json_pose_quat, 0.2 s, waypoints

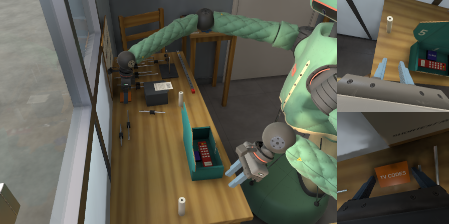R 984 74 794, 13 4 -99, 29 -96 0, 99. L 451 605 899, 52 13 -84, 25 -97 0, 32. Camera 549 1139 1601, 15 -76 -64, -98 -17 -2
{"right": {"position": [0.984, 0.074, 0.794], "rotation": [0.010, -0.986, -0.148, -0.070], "gripper": 0.099}, "left": {"position": [0.451, 0.605, 0.899], "rotation": [0.035, -0.952, -0.122, -0.277], "gripper": 0.032}}

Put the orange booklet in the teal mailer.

{"right": {"position": [0.985, 0.074, 0.794], "rotation": [0.010, -0.986, -0.148, -0.069], "gripper": 0.080}}
